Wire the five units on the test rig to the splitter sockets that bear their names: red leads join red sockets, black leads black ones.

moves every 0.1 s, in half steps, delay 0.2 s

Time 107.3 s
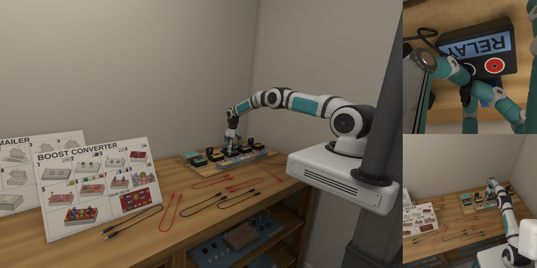C517 R559628606506599515416496554006t500486634i589472645m505507632r493510631l411471645e596530510

R526500515t500518485m491487488r508489490
R523502516t500519483m490486486r508487489
R519506511t500520481m489486485r509487487
R514512507t500519483m490487487r508488490
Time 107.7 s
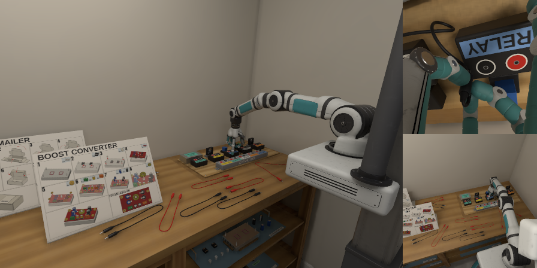C517 R564628610506599515416496554006t500486634i589472645m505506632r494510631l411471645e598533511

R505502503t500516486i499500500m492490490r506491492l501500500
R501494496t500515487
R496484492
R492484490i501499500l499500500
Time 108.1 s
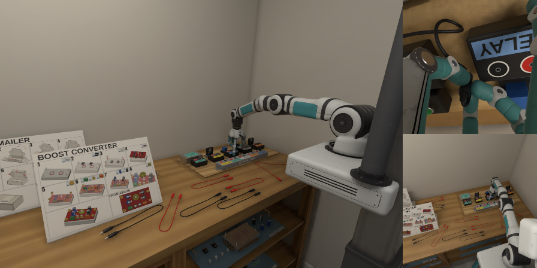C517 R566630612506599515416497554006t500486634i588472646m505506632r494510631l412471645e600537512

R486488485
R479492481
R477494480496500499500
R481496482494500498500
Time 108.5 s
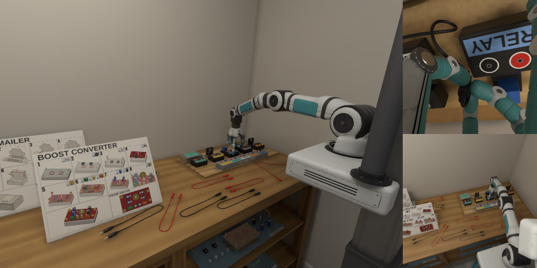C517 R563628610506599515416496554006t500487634i589471645m505505632r494510631l411471645e599533512

R486498485
R491498489498500499500
R497496493
R501498496
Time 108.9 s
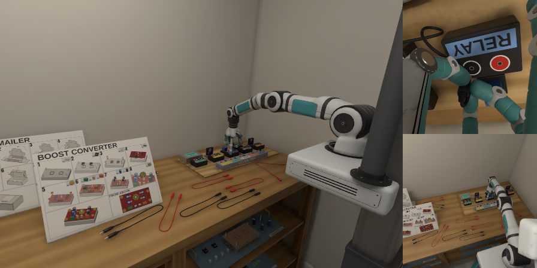C517 R559627607507599513416499554006t500487634i589471646m505505632r494510631l411471645e596534511

hold
hold
hold
hold
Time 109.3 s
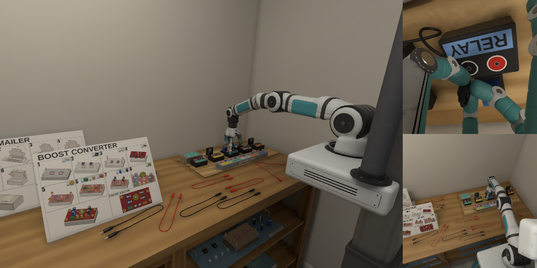C517 R559627606507599512416499554006t500487634i589471646m505505631r493510631l411471645e596534510

hold
hold
hold
hold
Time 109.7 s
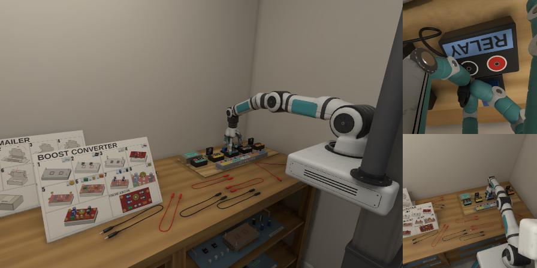C517 R559627606507599512416499554005t500487634i589471646m505505631r493510631l411471645e596534510

hold
hold
hold
hold
hold
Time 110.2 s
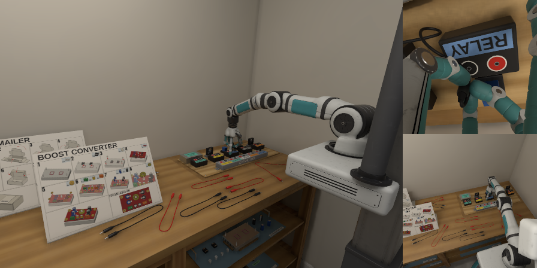C517 R559627606507599512416499554005t500487634i589471646m505505631r493510631l411471645e596534510

hold
hold
hold
hold
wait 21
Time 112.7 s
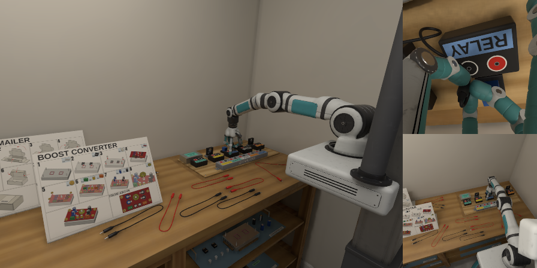C517 R559627606507599512416499554005t500487634i589471646m504505631r493510631l411471645e596534510

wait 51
R502500497
R502502494
R502502494
R501500496
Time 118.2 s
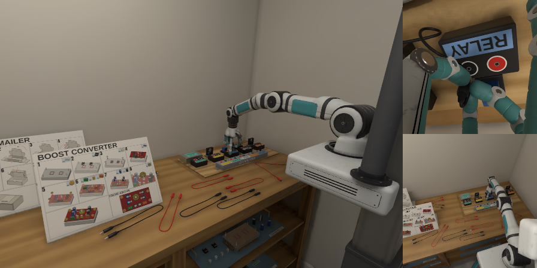C517 R559628606507599512416499554005t500487634i589471646m504505631r493510631l411471645e596534510

R501502498
R501504498
R502504497
R502502497
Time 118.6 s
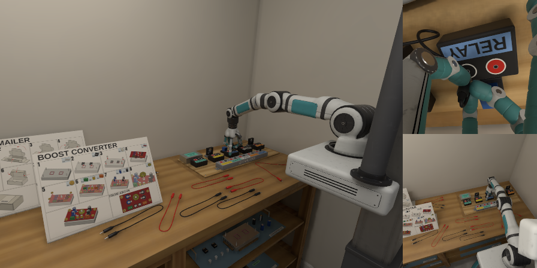C517 R559628606507599512416499554005t500487634i589471646m504505631r493510631l411471645e596534510

hold
hold
Ri500500499m492491491
Rt500516486m492491490r508490491
Rt500517484m491490489r509489490
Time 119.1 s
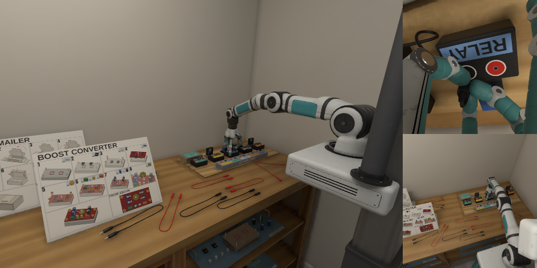C517 R559629606507599512416499554005t500487634i589471646m505505631r493510631l411471645e596535510

Rt500518483m491489488r509488489
R503500499t500520481m490487486r510487487
Rt500519482i500500501m490488487r510487488
R500500500
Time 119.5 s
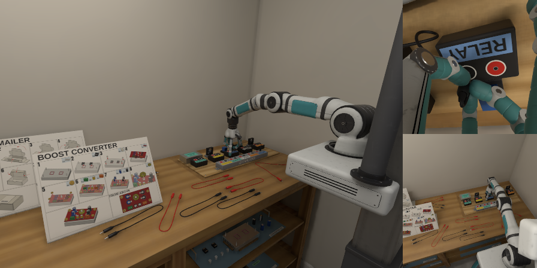C517 R559629606507599512416499554005t500487634i589471645m504505631r493510631l411471645e596535510

Rt500520481m490488486
R500504500r511487487
R500506500
R500508500
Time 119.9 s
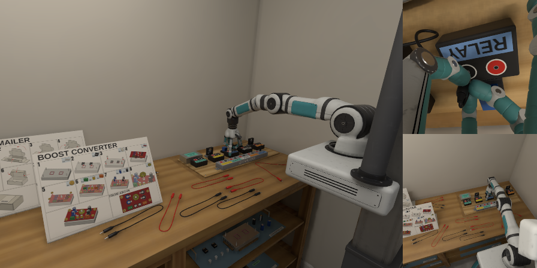C517 R559629606507599512416499554005t500487634i589471645m504504631r492509631l411471645e596536510

R500508500
R500506500
hold
R501506498
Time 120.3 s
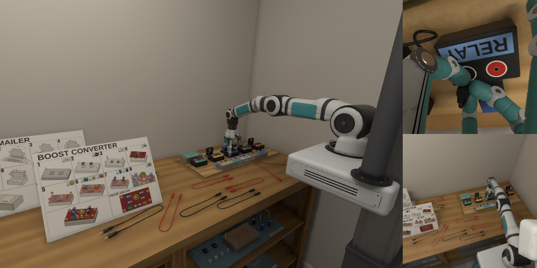C517 R558630607507599512416500554005t500487634i589471646m504504631r492510631l411471645e596539511

hold
hold
hold
hold
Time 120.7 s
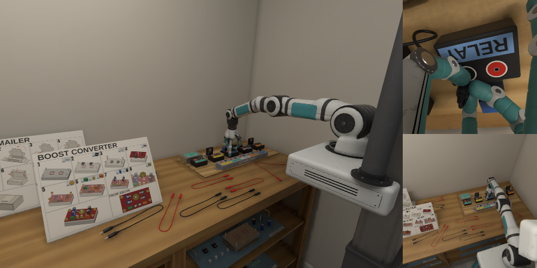C517 R558630607507599512416499554005t500487634i589471646m504504631r492510631l411471645e596539511

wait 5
R501502498
R501500498i501500499
R505498503t500515486i507498496m494493491r507491491l494498497
R508496506t500503494i516495490m502503498r501499498l487495492
R507492504t500494498i517495489m507511501r496506501l482494488
R506486502t500500499i515495490m503506502r499500502l484495489
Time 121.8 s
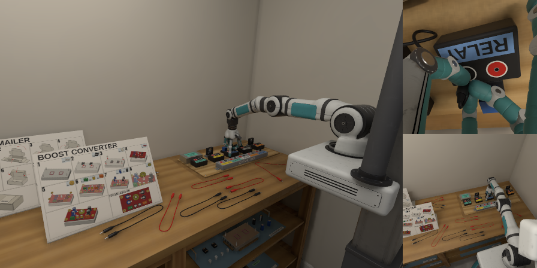C517 R559630607507599512416500554005t500487634i590471645m504504631r493510631l410471645e596540511

R504478501t500497501i511496491m504508503r497503503l489497492
R504476498t500496501m504506502r497504502l493498495
R502468497t500491500m505508500r494507500l495498496
R502454497t500489500m506509500r493509499
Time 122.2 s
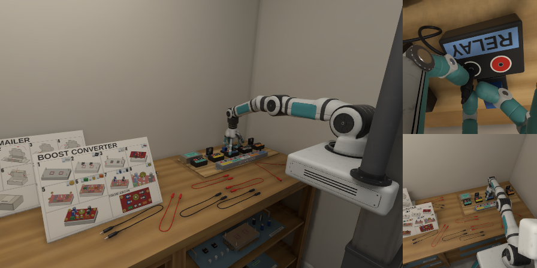C517 R559628608507599512416499554015t500484633i609465633m509512632r491513633l392465633e596538511

R501450496t500489500i501500499m507509500r493509499
R502452497t500491501m506508501r494508501
R502462497
R502476497
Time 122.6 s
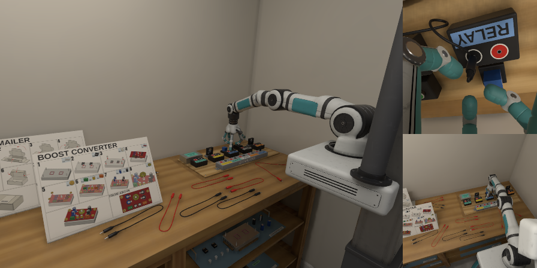C517 R559620608507599512416499554037t500473633i612463629m515521632r484521632l387463629e597531511

R501488498
hold
hold
hold
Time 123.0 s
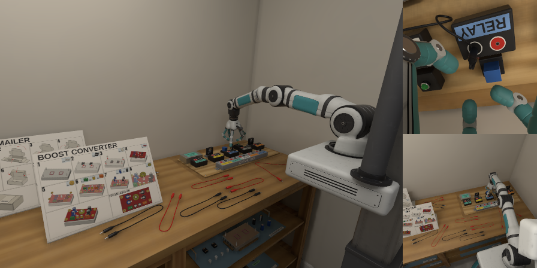C517 R559615608507599512416499554049t500468634i613463629m519526633r481526634l387463629e597527510

R501488484497492501500t500504499m498498499r502498499
R500478468492482502500t500507499m496495499r504495499
R498470438481462504500t500510499m494492499r506492499
R497470408472444505500t500509500m496494500
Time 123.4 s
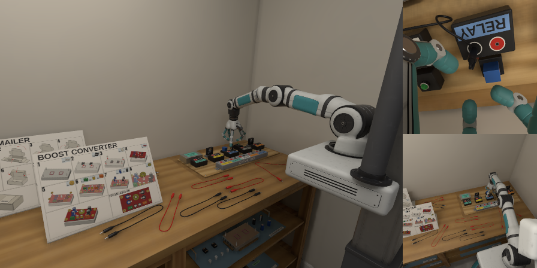C517 R559615607507599511415500552048t500468634i613463629m519526633r481526634l387463629e597525510

R496472388467430509500t500506500m497496500
R495480383467428514500t500501500m500499500r501500500
R496508403471440514500t500505497i498501502m497496498r503496498l502501501
R498538428479456513500t500501500i501500500m499499500r501499500l501500500
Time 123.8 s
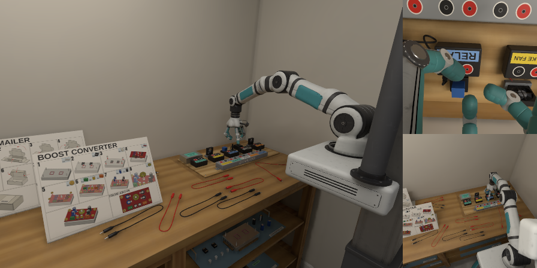C517 R558609589502600496401502517029t500479633i613463629m514519633r486519633l387463629e598509506

R498570460487476508500t500501499i500500501m499499499r501498499
R501580484495490504500t500505497i496501503m497495497r503495497l503501502
R502570497t500501500i499500500m500499500r500499500l499500499
R503548499t500504498i498501502m498497498r502497498l500500501
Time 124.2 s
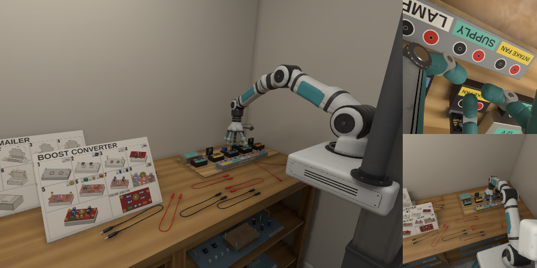C517 R557616573497598480402494484025t500481632i613463629m512517632r488517632l389464630e598506505

R501526498t500496503i503499498m501501502r499502502l497499498
R504512498
R504502501t500496502
R508500503
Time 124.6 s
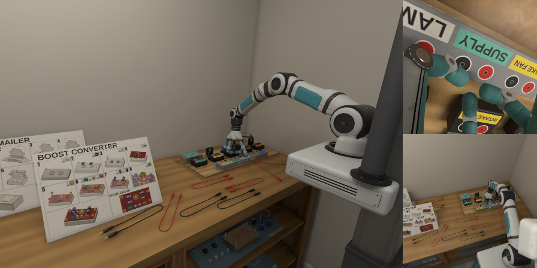C517 R557628573497598479402493482019t500484630i611464631m511515631r489514631l387463629e597513507

R513498509
R518498512m500501500
R518498517
R516500518
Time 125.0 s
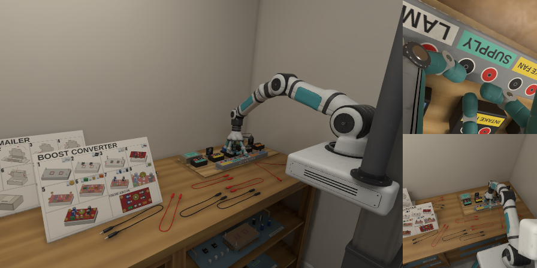C517 R558628574497598479402493482024t500480633i613463629m512515632r488516632l389464631e598514507

R514500519l497499497
R511498520
R507500514
R505496511
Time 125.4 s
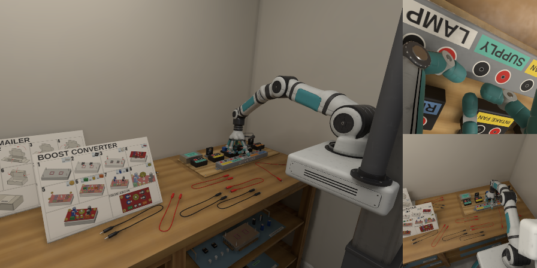C517 R562628578497598479402493482024t500480632i613463629m512516632r488516632l389464631e599517509

R502480504
R502466501
R501458498
R502460497
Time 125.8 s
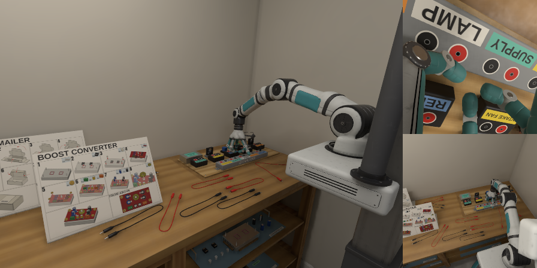C517 R562627581497598479402493482024t500480632i613463629m512516632r488516632l388464630e600519510

R501474498
R500488500
R501498498
hold
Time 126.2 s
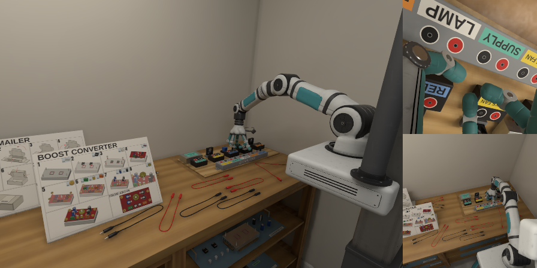C517 R562620581497598480402493482024t500480632i613463629m512516632r488516632l388464630e600514509

hold
R502482494
R500466490501502498500
R499446494504508498500
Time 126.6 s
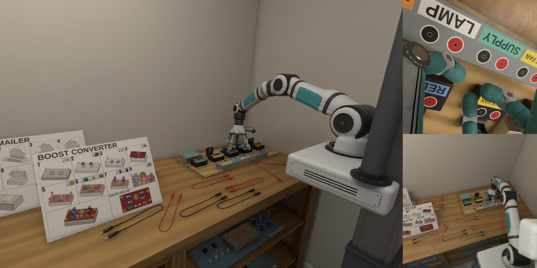C517 R562620581497598479402493482024t500480632i613463629m512516632r488516632l388464630e600514509

R497440508508516496500
R496456538516536491500
R494484566524554490500
R494508588530566491500
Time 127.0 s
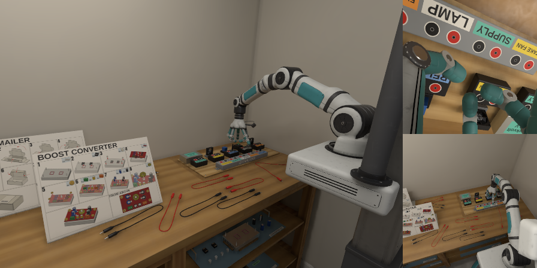C517 R562609582498599484400497491024t500480632i613463629m512516632r488516632l388464630e601507506

R492518594533570494500
R494528580529562496500
R496534560524546500500
R499538533516526501500
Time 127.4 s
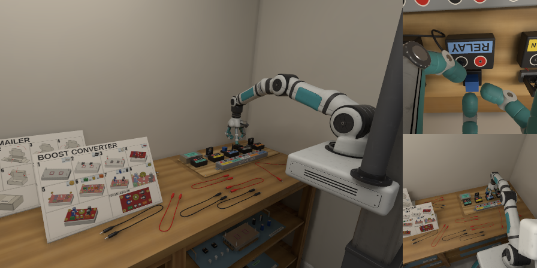C517 R560611601502600506408499538024t500480632i613463629m512516632r488516632l388464630e599514508

R501536513507512500500
R502534501
R501528498
R502520497
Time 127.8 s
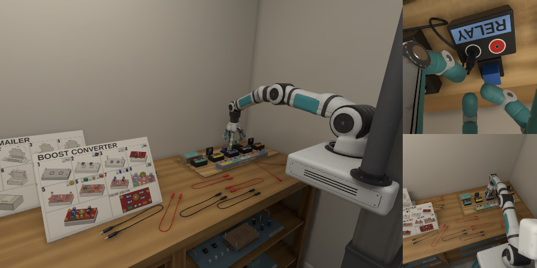C517 R559619608503599514416495554024t500480632i613463629m512516632r488516632l388464630e598525510

R501512498
hold
hold
R502498497
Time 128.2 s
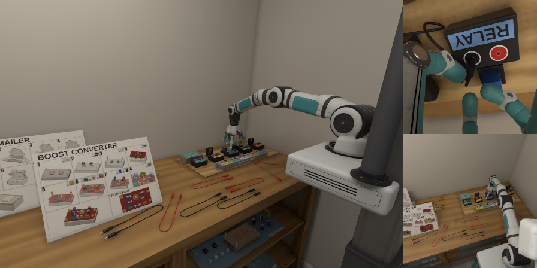C517 R559624608503599514416495554024t500480632i613463629m512516632r488516632l388464630e597529511

hold
hold
R502496497t500502500m499499500r501499500l499500499
R503498495t500503499m499498499r501498499l500500499
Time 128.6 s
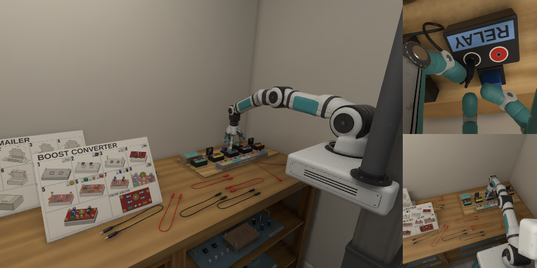C517 R559624608503599514416495554024t500480632i613463629m512516632r488516632l388464630e597529511

R505502496t500501500m500499500r500499500l499500499
R504506498t500503499m499498499r502498499l499500499
R502506497t500499501m500500501r500500501
Rl496499496
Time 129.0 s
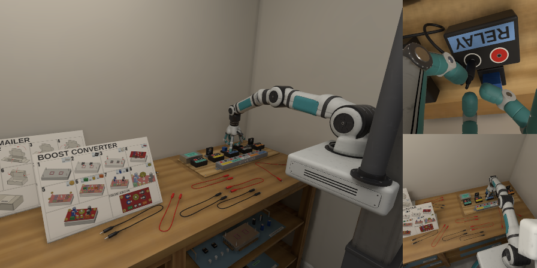C517 R560624607503599514416495554021t500482632i613463629m511515632r489515632l390464632e597528511

hold
hold
R506498499
Rt500502500m499498500r501498500l498499497
